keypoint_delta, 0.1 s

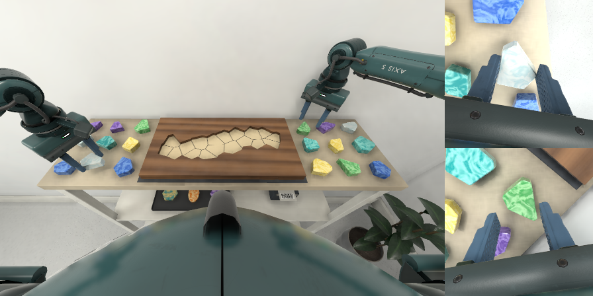R 305 367 437, 0 100 1, -75 -1 66, 49. L -363 361 261, 0 100 1, -44 1 -90, 44. Base. Head 0 50. Camera 423, 0 77 64, 100 0 0

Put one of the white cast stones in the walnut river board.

R500500500 L548488513522500502478500498 B500500500
